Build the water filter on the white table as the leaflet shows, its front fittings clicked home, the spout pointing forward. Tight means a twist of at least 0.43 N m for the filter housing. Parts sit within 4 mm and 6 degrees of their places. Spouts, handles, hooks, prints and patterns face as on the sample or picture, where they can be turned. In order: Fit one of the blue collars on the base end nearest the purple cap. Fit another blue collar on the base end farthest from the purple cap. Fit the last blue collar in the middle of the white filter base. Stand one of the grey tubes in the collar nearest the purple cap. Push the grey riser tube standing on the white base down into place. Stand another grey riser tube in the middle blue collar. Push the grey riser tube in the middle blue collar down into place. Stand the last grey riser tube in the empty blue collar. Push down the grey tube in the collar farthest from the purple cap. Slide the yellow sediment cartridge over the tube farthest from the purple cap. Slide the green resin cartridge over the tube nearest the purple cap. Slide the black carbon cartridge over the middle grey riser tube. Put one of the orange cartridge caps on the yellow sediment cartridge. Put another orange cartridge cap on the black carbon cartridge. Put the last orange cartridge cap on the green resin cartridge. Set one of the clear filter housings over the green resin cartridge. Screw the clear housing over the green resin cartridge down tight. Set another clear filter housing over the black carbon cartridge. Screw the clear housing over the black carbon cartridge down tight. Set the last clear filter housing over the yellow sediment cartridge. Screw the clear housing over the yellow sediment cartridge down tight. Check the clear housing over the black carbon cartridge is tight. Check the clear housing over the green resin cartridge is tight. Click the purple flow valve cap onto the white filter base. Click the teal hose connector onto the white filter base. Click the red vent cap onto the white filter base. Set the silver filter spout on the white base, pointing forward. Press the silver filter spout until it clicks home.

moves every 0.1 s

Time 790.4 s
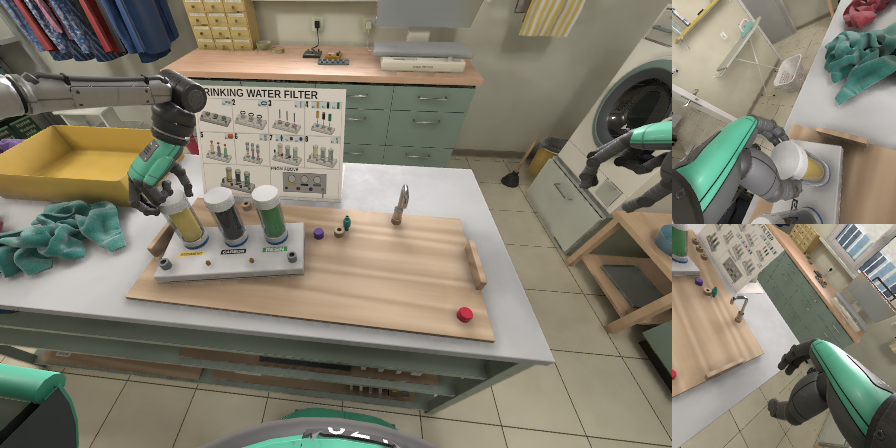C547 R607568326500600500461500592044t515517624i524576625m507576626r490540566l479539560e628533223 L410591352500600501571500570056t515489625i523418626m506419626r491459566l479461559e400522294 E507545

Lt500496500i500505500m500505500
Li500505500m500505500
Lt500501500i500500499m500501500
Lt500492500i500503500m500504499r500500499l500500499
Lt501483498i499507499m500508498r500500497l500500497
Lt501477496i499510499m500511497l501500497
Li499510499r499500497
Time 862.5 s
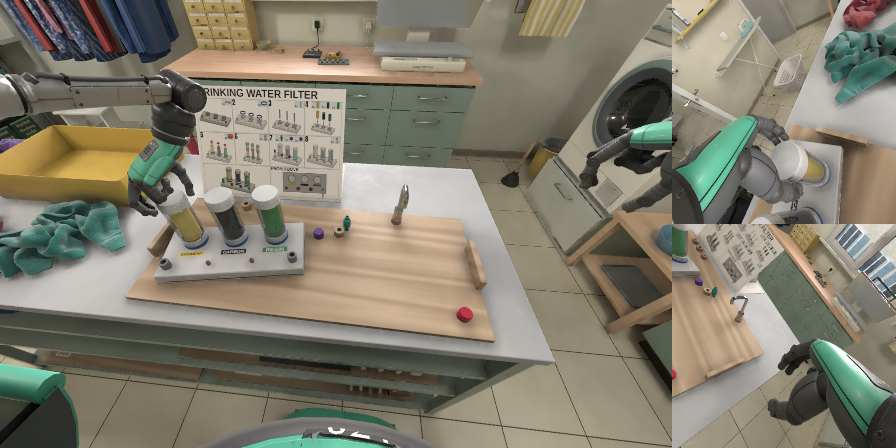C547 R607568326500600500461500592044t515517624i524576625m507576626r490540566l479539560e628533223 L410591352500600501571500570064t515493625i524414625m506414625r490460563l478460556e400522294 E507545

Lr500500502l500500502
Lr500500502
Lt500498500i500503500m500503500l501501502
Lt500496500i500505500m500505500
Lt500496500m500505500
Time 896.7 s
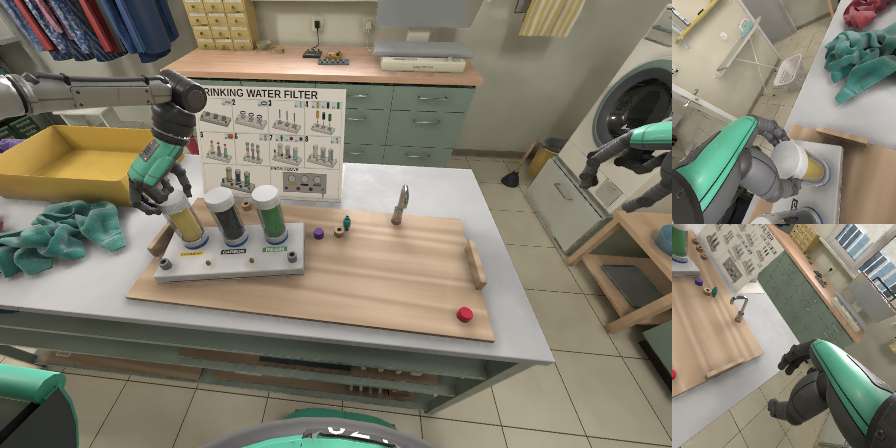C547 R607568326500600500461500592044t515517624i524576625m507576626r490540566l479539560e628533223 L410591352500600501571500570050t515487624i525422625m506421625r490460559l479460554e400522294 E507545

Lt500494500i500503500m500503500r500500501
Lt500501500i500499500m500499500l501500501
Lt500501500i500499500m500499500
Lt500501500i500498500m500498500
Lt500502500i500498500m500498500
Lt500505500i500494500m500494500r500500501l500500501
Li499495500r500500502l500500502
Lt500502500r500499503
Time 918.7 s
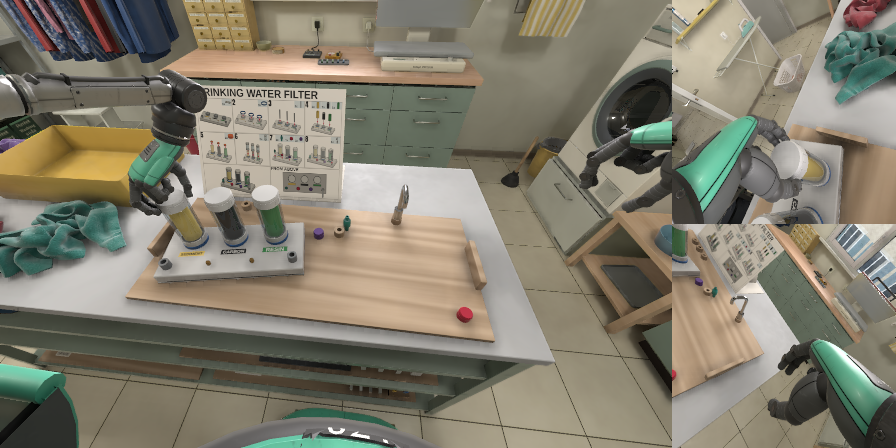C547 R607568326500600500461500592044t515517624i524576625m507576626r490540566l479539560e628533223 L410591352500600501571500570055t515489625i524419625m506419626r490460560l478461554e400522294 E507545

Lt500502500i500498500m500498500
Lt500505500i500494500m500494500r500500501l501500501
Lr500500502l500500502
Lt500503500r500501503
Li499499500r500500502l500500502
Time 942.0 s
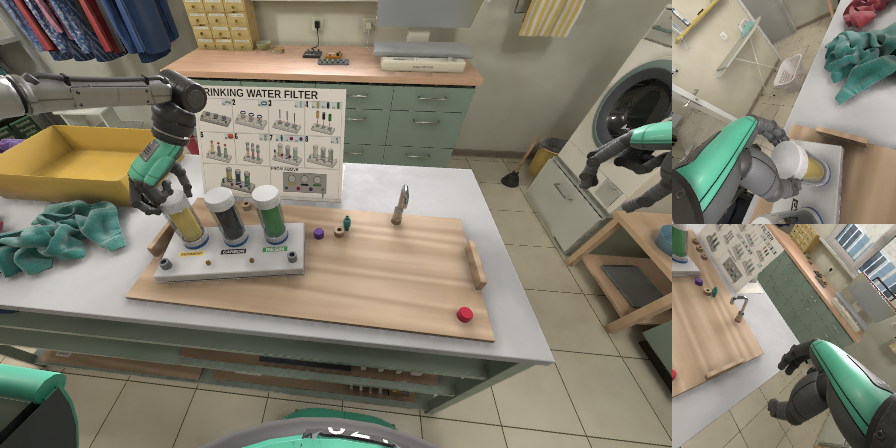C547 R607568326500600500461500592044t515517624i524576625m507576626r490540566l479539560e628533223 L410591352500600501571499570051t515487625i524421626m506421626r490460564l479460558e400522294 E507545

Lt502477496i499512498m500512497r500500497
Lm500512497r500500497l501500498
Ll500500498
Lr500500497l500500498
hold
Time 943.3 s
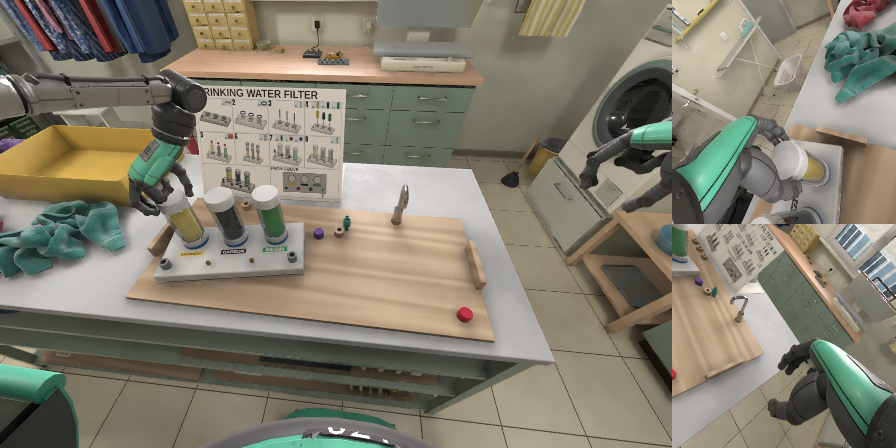C547 R607568326500600500461500592044t515517624i524576625m507576626r490540566l479539560e628533223 L410591352500600501571500570061t515492625i524415625m506416625r491460561l478460555e400522294 E507545

Li500497500r500499503
Lr499499503l500500502
Lr500500502l500500502
Lr500500502
Lt500498500i500503500m500503500r500501502l501501502
Lt500496500i500505500m500505500
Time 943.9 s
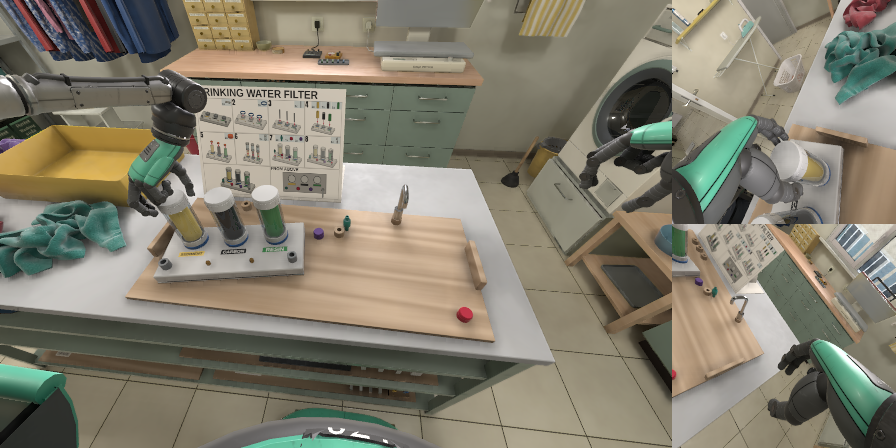C547 R607568326500600500461500592044t515517624i524576625m507576626r490540566l479539560e628533223 L410591352500600501571500570064t515493625i524414625m506414625r490459565l478460559e400522294 E507545

Lt500496500i500505500m500505500
Lt500496500i500505500m500505500
Lt500496500i500505500m500505500
Lt500496500i500505500m500505500
Lt500498500i499501500m500502500
Lt501489499i499505500m500505499r500499498l500500498
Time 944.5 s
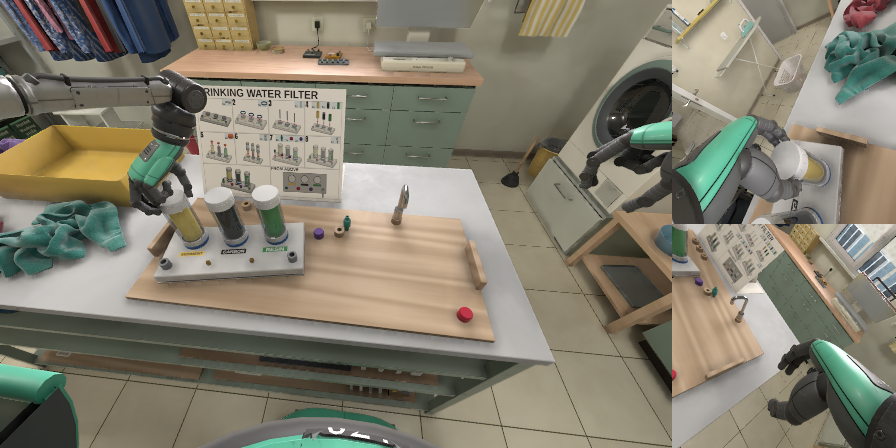C547 R607568326500600500461500592044t515517624i524576625m507576626r490540566l479539560e628533223 L410591352500600501571500570053t515489625i524421625m506421626r490460566l479461559e400522294 E507545

L501499500t501480497i499508499m500508497r500500497
Lt501478497i499510499m500510497l501500497
Lt501477496i499513498m500512497r500500497
Lm500513497r500500497l501499498
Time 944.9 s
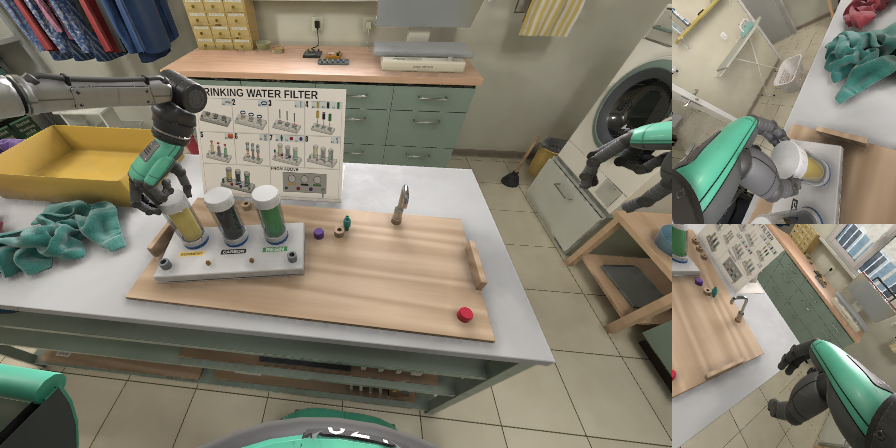C547 R607568326500600500461500592044t515517624i524576625m507576626r490540566l479539560e628533223 L410591351500600501571500570050t515487624i524421626m506421625r490460562l479461556e400522294 E507545

Ll500500498
Lr500500497l500500498
hold
Lt501483498i499509499m500509498l500500499
Lt500494500i500503500m500503500r500500501
L500500500t500501500i500499500m500499500l500500501
Lt500501500i500499500m500499500
Lt500502500i500498500m500498500
Lt500502500i500498500m500498500
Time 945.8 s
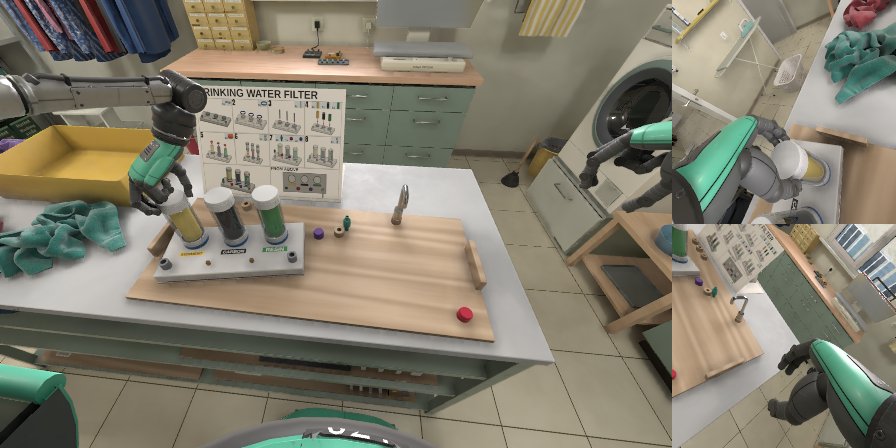C547 R607568326500600500461500592044t515517624i524576625m507576626r490540566l479539560e628533223 L410591352500600501571500570055t515489625i525419626m506419626r490460561l479460555e400522294 E507545

Lt500505500i500494500m500494500r500500501l500500501
Lt500504500i499495500r500500502l500500502
Lt500502500
Lr500500502l500500502
Lr500500502
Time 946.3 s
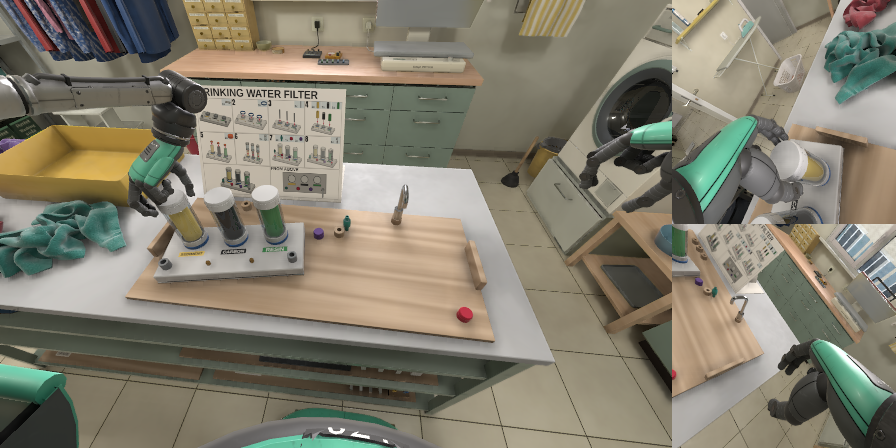C547 R607568326500600500461500592044t515517624i524576625m507576626r490540566l479539560e628533223 L410591352500600501571500570064t515493625i524414626m506414626r490460563l478461557e400522294 E507545

L500499499r500500502l500500502
Lt500498500i500502500m500503500r500500503l501500502
L500499500t500496500i500504500m500505500
Lt500496500i500504500m500505500
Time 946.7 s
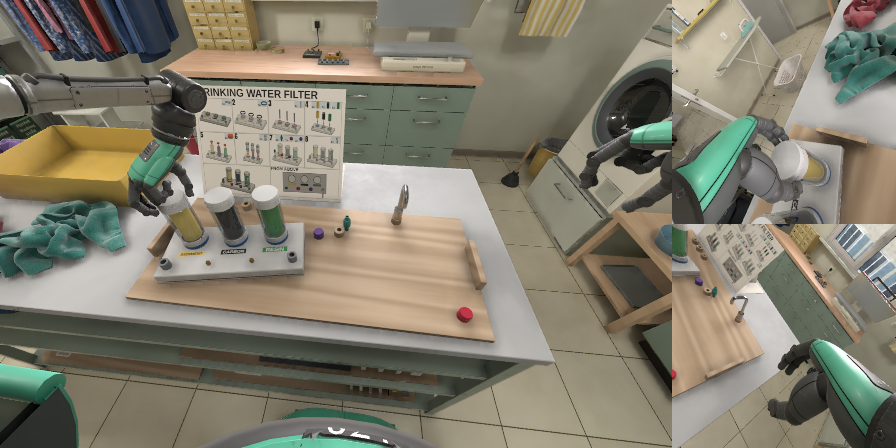C547 R607568326500600500461500592044t515517624i524576625m507576626r490540566l479539560e628533223 L410591352500600501571500570059t515490625i524417626m506417626r490460566l479461559e400522294 E507545

Lt500496500i500504500m500505500
Lt500496500i500505500m500505500
Lt500496500i500505500m500505500
Lt500500499i500501500m500501500
Lt500492499i499503499m500504498r500500499l500500499
Lt501483498i499507499m500508498r500500497l500500497
Lt501477497i499510499m500510497
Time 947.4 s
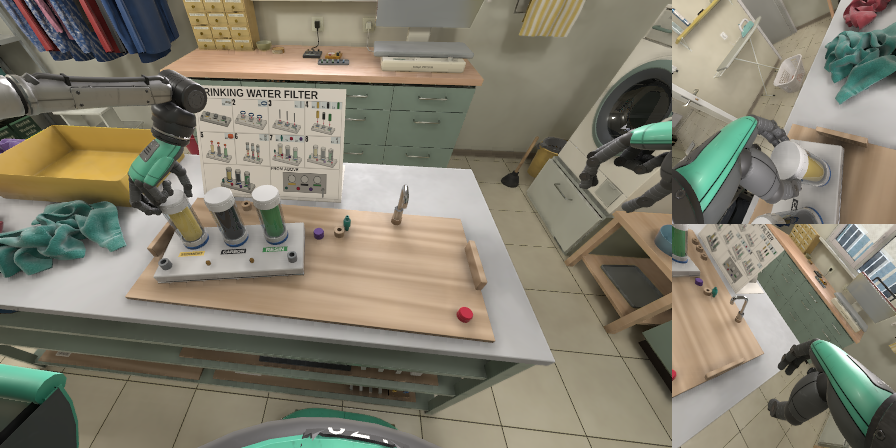C547 R607568326500600500461500592044t515517624i524576625m507576626r490540566l479539560e628533223 L410591351500600501571500570052t515487624i524420625m506421625r491460565l479460558e400522294 E507545

Lm500510498r500500497
Lt501478496i499512498m500512497r500500497l501499498
Ll501499498
Lr500500497l500499498
Li499511499r500500497l500500498
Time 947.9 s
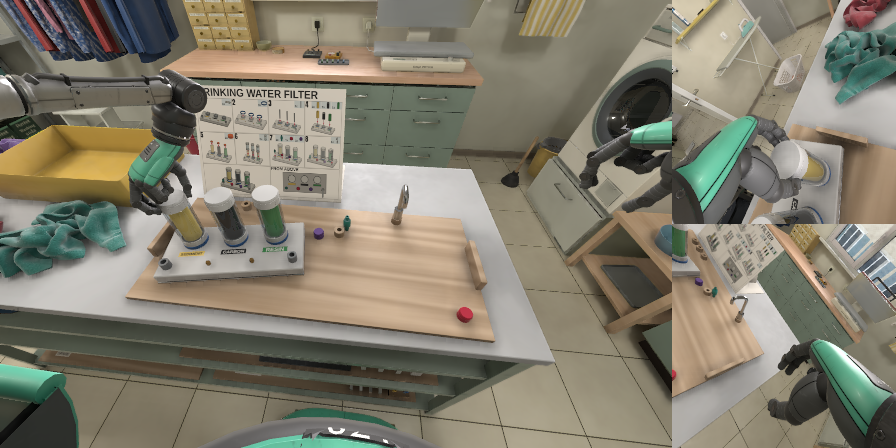C547 R607568326500600500461500592044t515517624i524576625m507576626r490540566l479539560e628533223 L410591351500600501571499570050t515487624i524421625m506422625r491460560l479459554e400522294 E507545

Lt501483498i499508499m500509498r500500498
Lt500494500i500503500m500503500r500500501l501500500
Lt500501500i500499500m500499500l500500501
L500500500t500501500i500499500m500499500
Lt500501500i500498500m500498500l500500501
Lt500502500i500498500m500498500
Lt500505500i500494500m500494500r500500501l501500501
Li500495500r500500502l500500502
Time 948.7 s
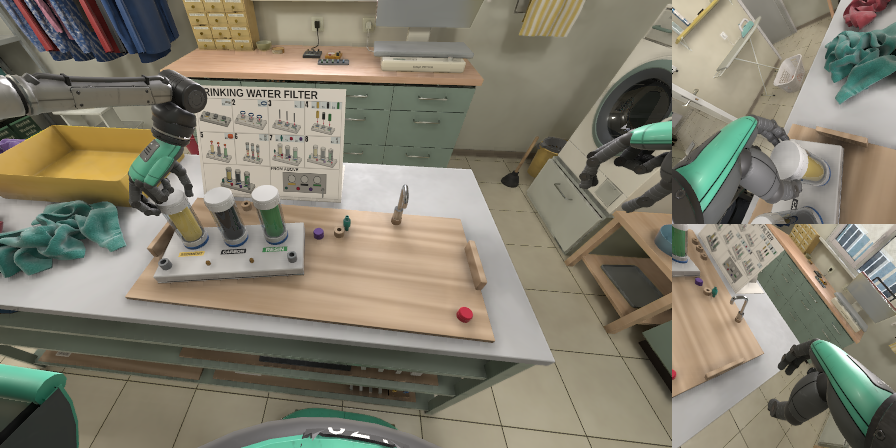C547 R607568326500600500461500592044t515517624i524576625m507576626r490540566l479539560e628533223 L410591352500600501571500570058t515490624i524417625m506418625r491460561l479460555e400522294 E507545

Lt500502500r499499504
hold
Lr500500502l500500502
Lr500500502
Lt500497500i499503500m500503500l500501502
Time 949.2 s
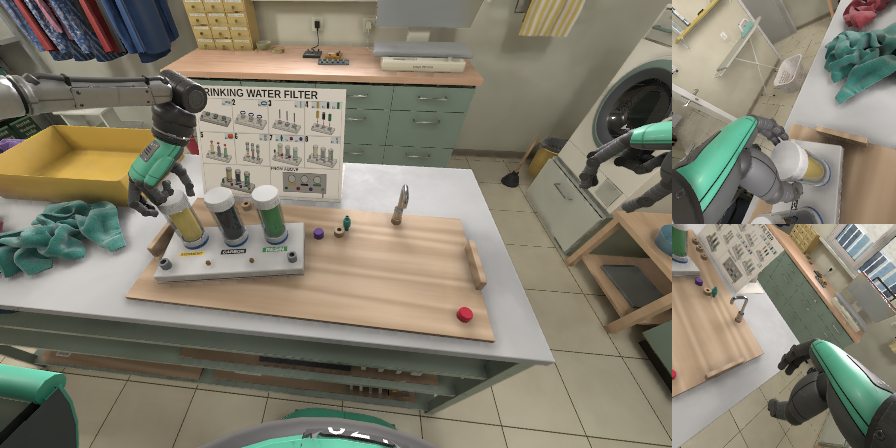C547 R607568326500600500461500592044t515517624i524576625m507576626r490540566l479539560e628533223 L410591352500600501571500570064t515492624i524414625m506414625r490460565l479460558e400522294 E507545

Lt500495500i499505500m500505500
Lt500495500i500505500
Lt500495500i500505500m500505500
Lt500496500i500505500m500505500
Lt500501500i500505500m500505500
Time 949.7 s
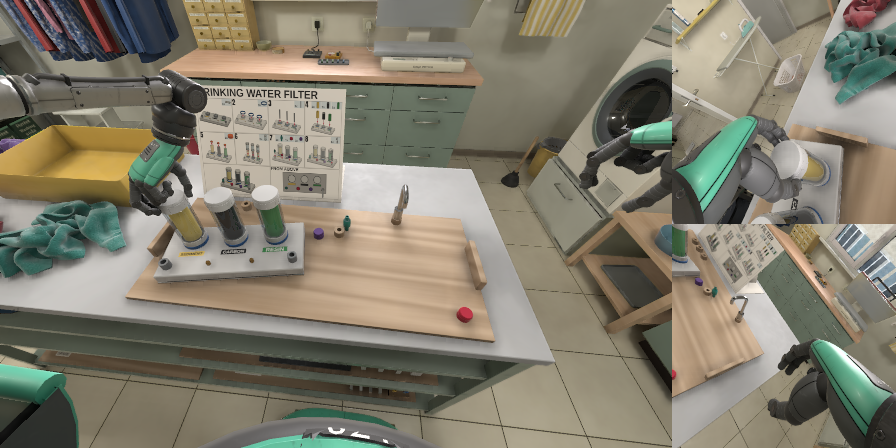C547 R607568326500600500461500592044t515517624i524576625m507576626r490540566l479539560e628533223 L410591352500600501571500570053t515488624i524420625m506421626r490460566l478461559e400522294 E507545

Lt500496500i500502500m500502500
L500499500t501487499i499505500m500505499r500500498l501500499
Lt501478497i499508499m500508498r500500497l501500497
Lt501477496i499510498m500509497
Lt501477496i499512498m500511497r500500497
Lm500512497r500500497l500500498
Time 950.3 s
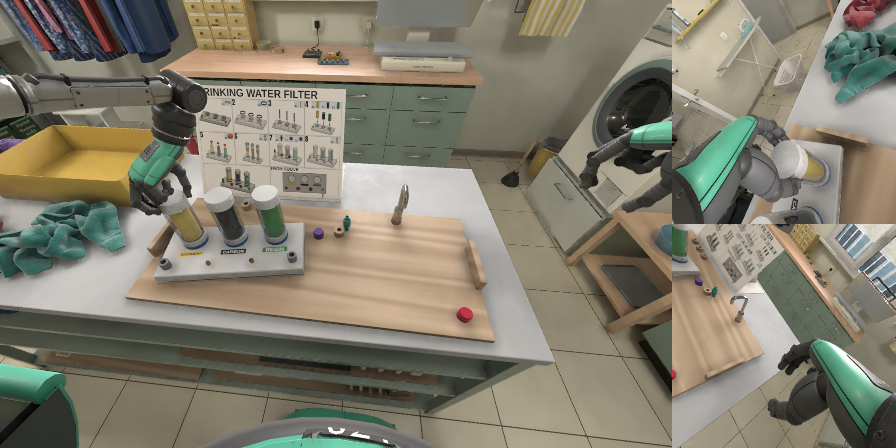C547 R607568326500600500461500592044t515517624i524576625m507576626r490540566l479539560e627533223 L410591351500600501571500570050t515486624i524421625m506421625r490460563l479460556e400522294 E507545

Ll500500498
Lr500500497l500499498
hold
Lt501483497i499509499m500508498l500500499
Lt500494500i500503500m500503500r500500501l500501500
Lt500501500i500499500m500499500l500501501
Lt500501500i500499500
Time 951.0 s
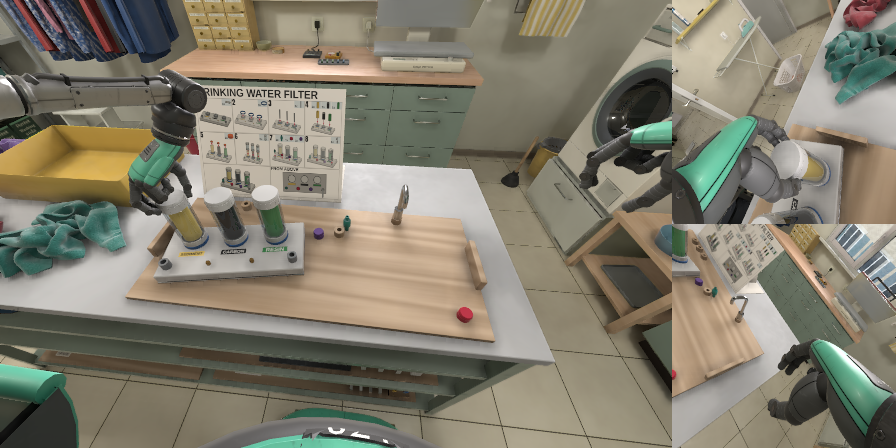C547 R607568326500600500461500592044t515517624i524576625m507576626r490540566l479539560e628533223 L410591352500600501571500570053t515488624i524420625m506420626r490460560l478461554e400522294 E507545

L500500500t500501500i500498500m500498500
Lt500502500i500498500m500498500
Lt500505500i500495500m500494500r500500501l500500501
Lr500500502l500500502
Lt500503500r500499503l501500504
Lr500499503
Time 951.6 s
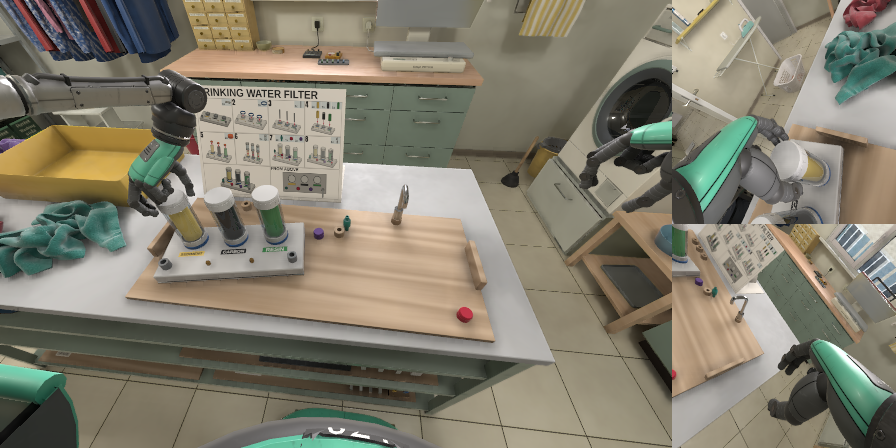C547 R607568326500600500461500592044t515517624i524576625m507576626r490540566l479539560e628533223 L410591352500600501571500570064t515493624i524414625m506414625r490460563l478461557e400522294 E507545

Lr500500502
Lt500499500m501500500r500500502l500500501
Lt500497500i500503500m501503500l500500501
Lt500495500i500505500m500505500
Li500505500m500505500
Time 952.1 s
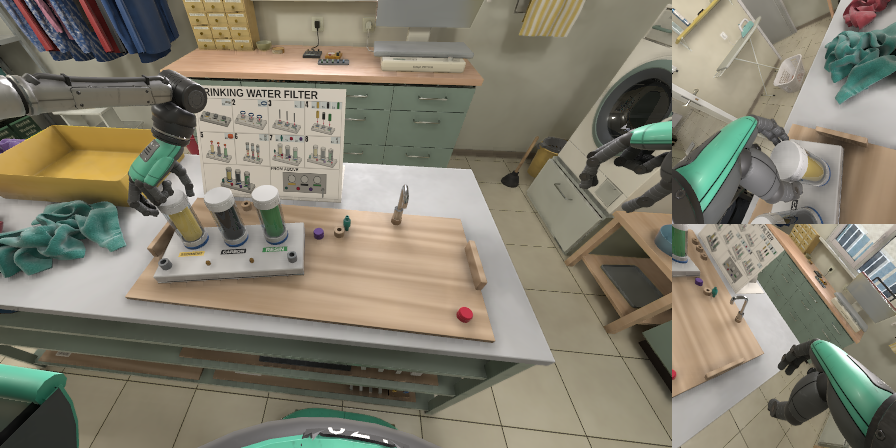C547 R607568326500600500461500592044t515517624i524576625m507576626r490540566l479539560e628533223 L410591352500600501571500570060t515491624i524417625m506416625r490459566l479461559e400522294 E507545

Lt500496500i500505500m500505500
Lt500496500i500505500m500505500
Lt500496500i500501500m500505500
L500499500t500496500i499502500m500502500
Lt501487499i499506500m500505499r500500498l500500498
Lt501479497i499510499m500509497r500500497
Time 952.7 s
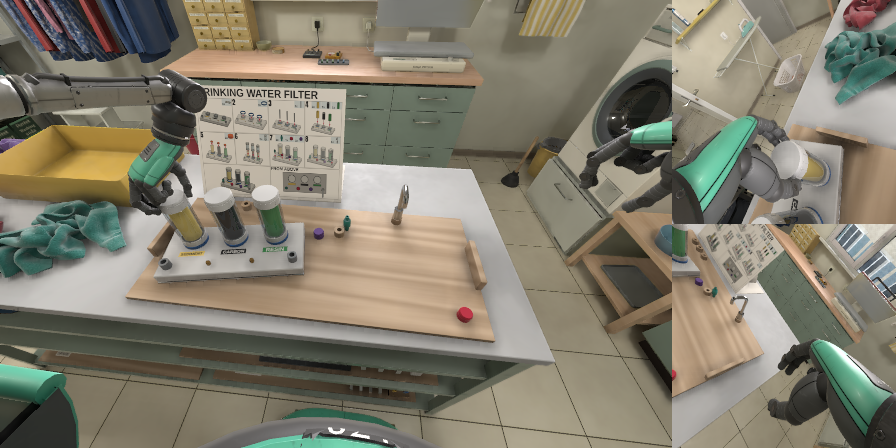C547 R607568326500600500461500592044t515517624i524576625m507576626r490540566l479539560e628533223 L410591352500600501571500570052t515487625i524420626m506421626r490459565l479461559e400522294 E507545

Lt502478496i499511498m500510497l501500497
Lt502477496i499513498m500512497r500500497
Lr500500497l501499498
Ll500500498
Lr499500497l500500498
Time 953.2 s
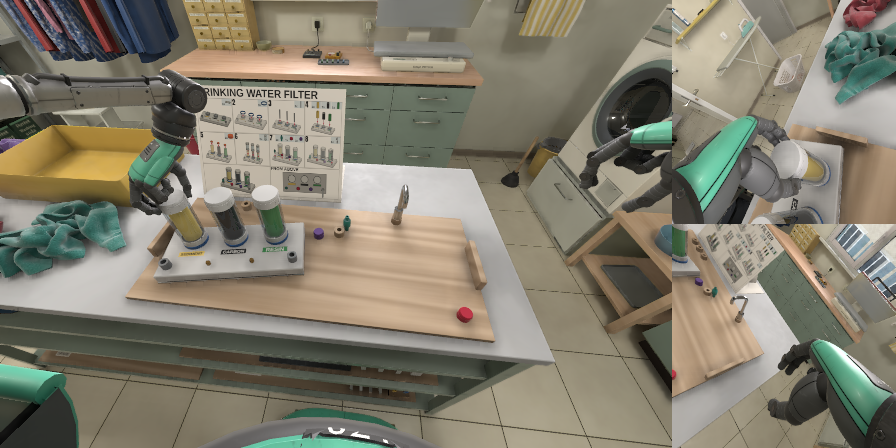C547 R607568326500600500461500592044t515517624i524576625m507576626r490540566l479539560e628533223 L410591352500600501571500570050t515486624i524421625m506421625r490459560l479460555e400522294 E507545

hold
L500499500500501500500t502473495i498514498m500514497r500499497l500499498e501497500
L500500500500508500500t503461489i498520496m499520494l500499498e499495498
L500501500500515500500t503460488i498521496r500499498l500499498
L500501499500518500500t503459487i498522495m500521493r499499498l500499498
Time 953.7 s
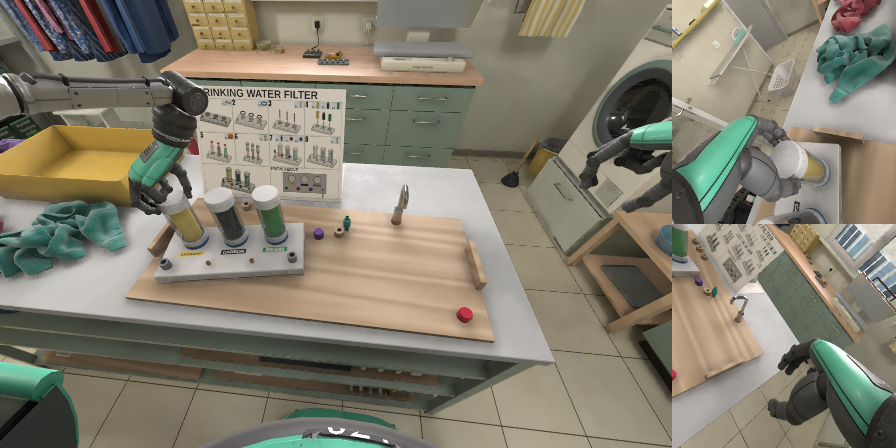C547 R607568326500600500461500592044t515517624i524576625m507576626r490540566l479539560e628533223 L410591352500600501579499562049t515486624i524421625m505422625r490459557l479459552e399521293 E507545

L500501499500518500500
L500502500500518500500
L500502500500518500500
L500502500500519500500
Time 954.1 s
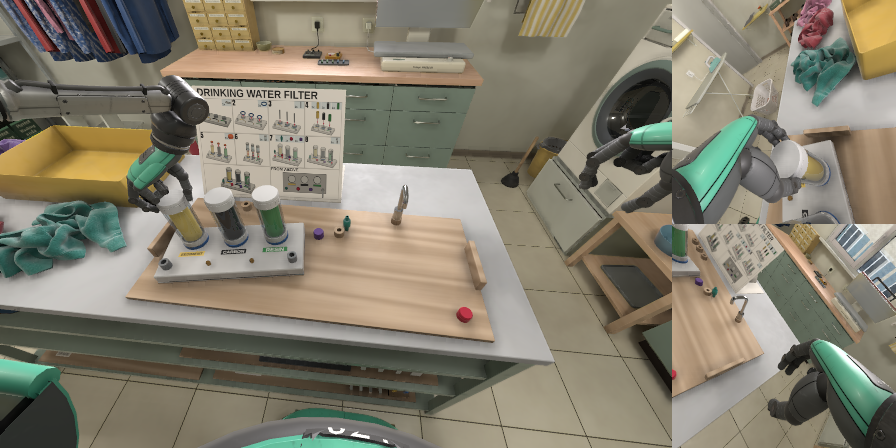C547 R607568326500600500461500592044t515517624i524576625m507576626r490540566l479539560e627533223 L410591352500600501592500538049t516486624i525421625m506422625r490458556l478459551e395520290 E507545

L500502500500518500500
L500502500500511500500e497496496
hold
hold
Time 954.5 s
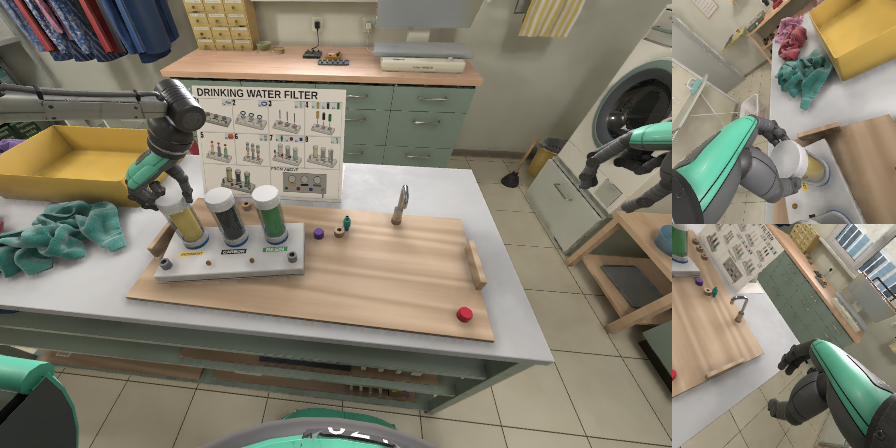C547 R607568326500600500461500592044t515517624i524576625m507576626r490540566l479539560e628533223 L410591352500600501598500522049t516486624i525421625m506422625r490458556l478459551e394519288 E507545

hold
L500500500
hold
hold
hold
L500500500
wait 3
Lt501471493i498516497m500515496r500499500
L500501500t500491499i499505499m500505499
L500502500t500501500i500499500m500499500r500501500
Lt500501500i500498500r500501500
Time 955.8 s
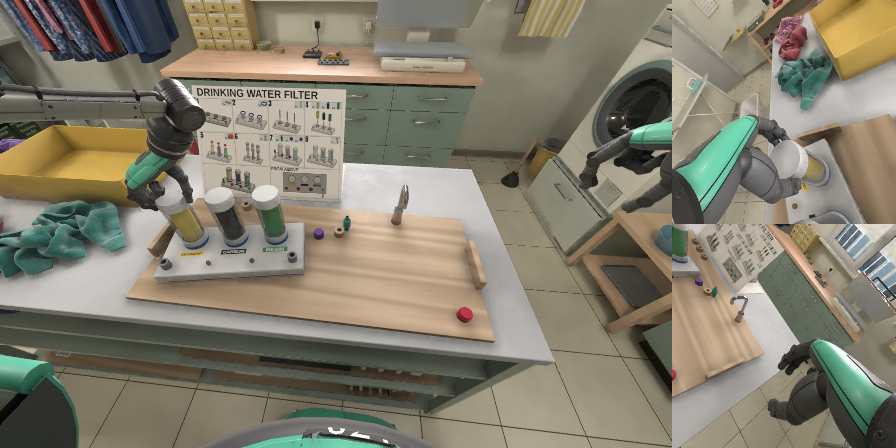C547 R607568326500600500461500592044t515517624i524576625m507576626r490540566l479539560e628533223 L410592352500600501597500522052t515487624i525421625m506421625r490458556l478459551e393519287 E507545

L501502500t500501500i500498500m500498500
Lt500502500i500498500m500498500
Lt500507500i500494500m500494500r500500502l500501501
Li499491500m500491500l500501503
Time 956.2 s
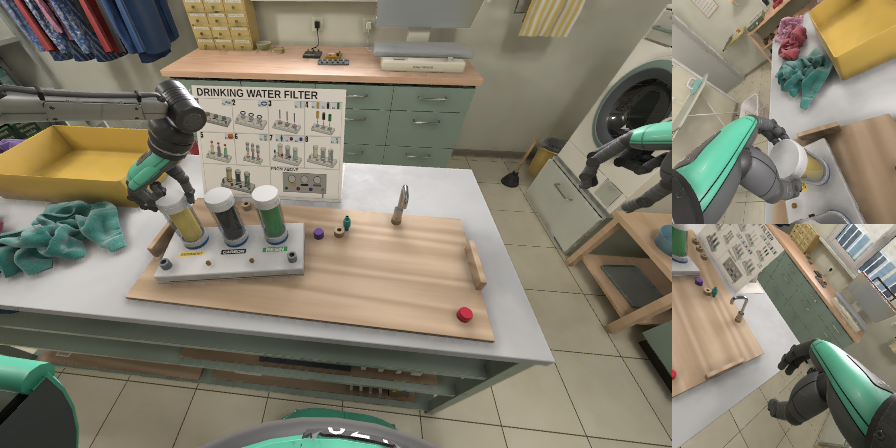C547 R607568326500600500461500592044t515517624i524576625m507576626r490540566l479539560e628533223 L410592352500600501597500522058t515490624i525417625m506417625r490459556l478459551e394519288 E507545

Lt500504500i499495500m500494500r500501506
Lt499500500i499500500m500499500r500501504l501501505
L499500500500496500500t500499500m500502500
L499499500500483500500r500500502l500500503
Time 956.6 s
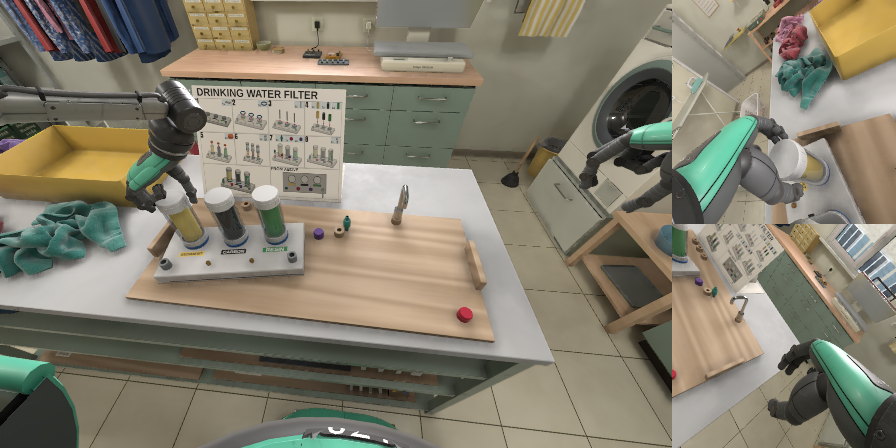C547 R607568326500600500461500592044t515517624i524576625m507576626r490540566l479539560e628533223 L410592352500600501597500525066t515494624i524413625m506412625r490460561l478460556e394519288 E507545

L501498500500470500500t500499500r500500502l500500502
L501498501500465500500m500501500r500500502
L501499500500467500500r500500502l501500501e513505512
L500499500500480500500r500500502l501500501
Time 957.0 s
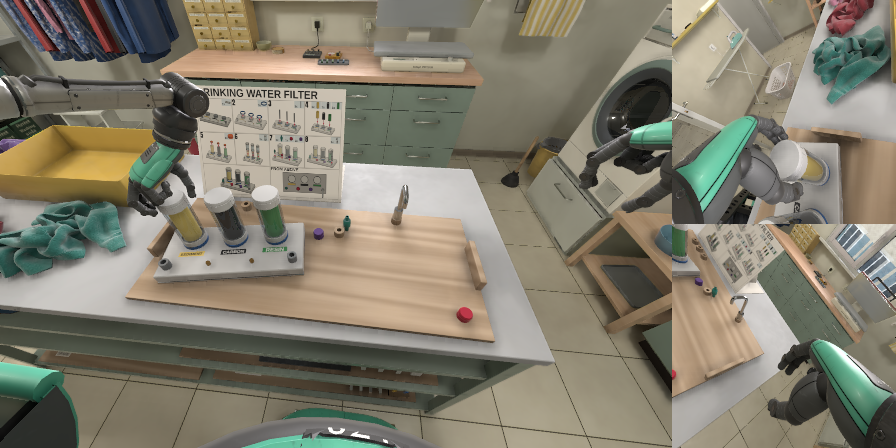C547 R607568326500600500461500592044t515517624i524576625m507576626r490540566l479539560e627533222 L410592352500600501575499566065t515493624i524413625m506414625r490460564l478460558e399521293 E507545

Lr500500502
hold
Lt500496500i500504500m500503500l500501501
Lt500495500i500505500m500505500
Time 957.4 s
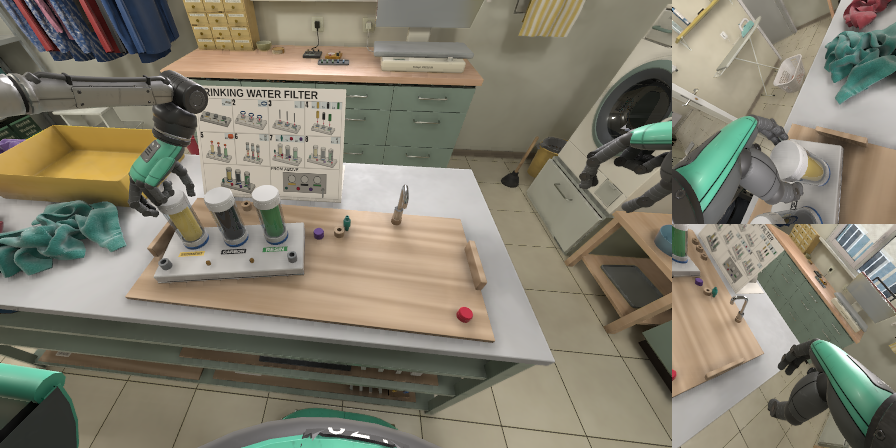C547 R607568326500600500461500592044t515517624i524576625m507576626r490540566l479539560e628533223 L410591352499600501571499570063t515492624i524414625m506414625r490460566l479461559e400521294 E507545

Lt500495500i500505500m500505500
Lt500495500i500505500m500505500
Lt500496500i500505500m500505500
Lt499500500i500501500m500501500
Lt500492499i500503500m500503499r500500499l500499499
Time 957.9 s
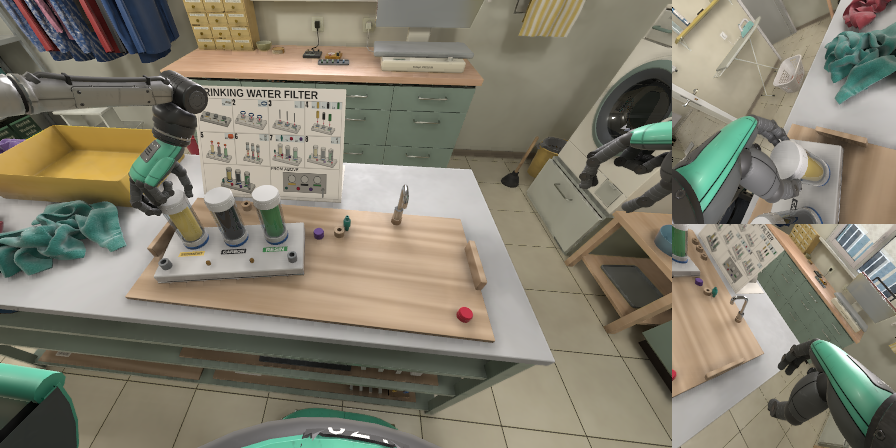C547 R607568326500600500461500592044t515517624i524576625m507576626r490540566l479539560e628533223 L410591352499600501571499570054t515488624i524419625m506420626r490460566l479461560e400521294 E507545

Lt501483498i499507499m500507498r500500497l501500497
Lt502477497i499510499m500510498
Li499511499r500500497l501499497
Lt502478496i499512498m500512497r500500497l501500497
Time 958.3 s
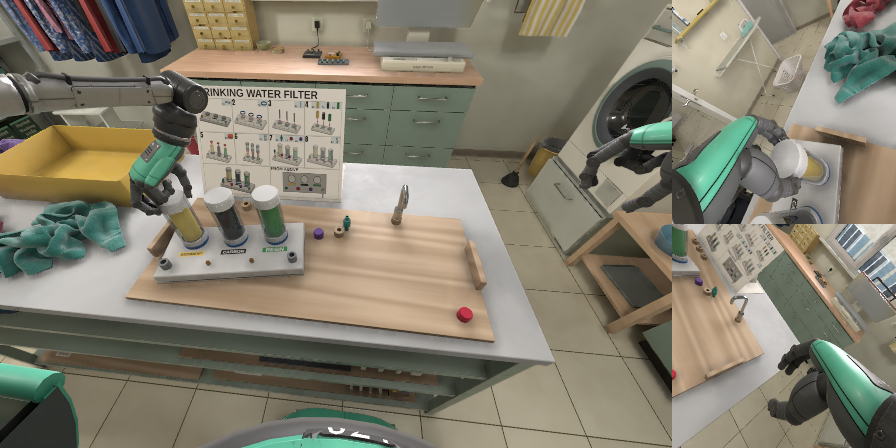C547 R607568326500600500461500592044t515517624i524576625m507576626r490540566l479539560e627533223 L410591352500600501571499570051t515486624i524420625m506420625r490460562l479460556e400521294 E507545

hold
Lr500500497l500500498
L500499500500502500500t502472494i499515498m499514497r500499497l500500498
L500500500500508500500t503462489i498520497m499519495
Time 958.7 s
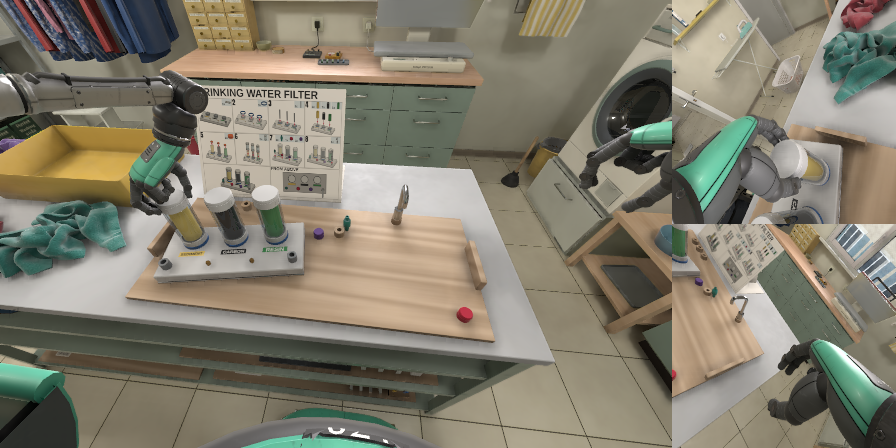C547 R607568326500600500461500592044t515517624i524576625m507576626r490540566l479539560e628533223 L410591352500600501573499568050t515486624i524420625m506421625r490460559l479461553e400521294 E507545

L500501500500515500500t503460488i498521496m499520494r500499498l500499498
L500501500500518500500i498522496r500499498
L500502500499518500500t503460488m500520494
L500502500499518500500e494495493
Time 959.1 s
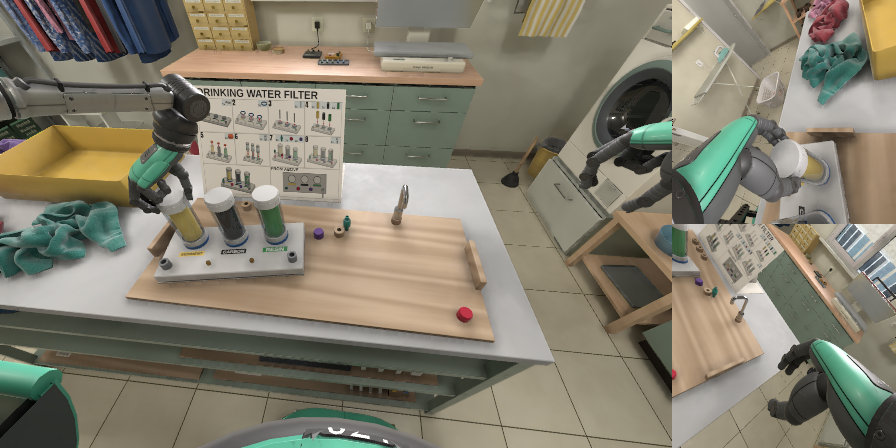C547 R607568326500600500461500592044t515517624i524576625m507576626r490540566l479539560e628533223 L410592352500600501588500547049t516485624i524420625m505421625r490459557l479460552e397520292 E507545

L500502500500518500500r499499499l500499499
L500502500500519500500
L500502500500517500500
L500502501500510500500
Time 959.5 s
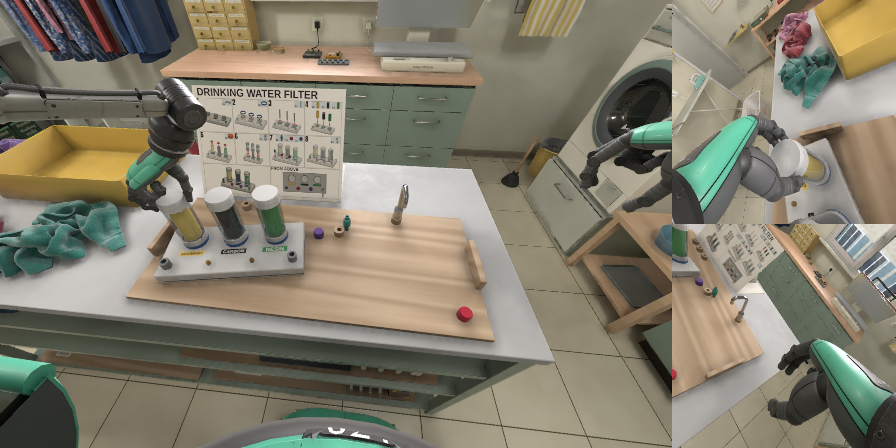C547 R607568326500600500461500592044t515517624i524576625m507576626r490540566l479539560e628533223 L410591352500600501597500524049t519485624i523420625m505422625r490458556l478459551e394519288 E507545

L500500501500500500500t498460487r500499500
hold
hold
hold
Lt497460487
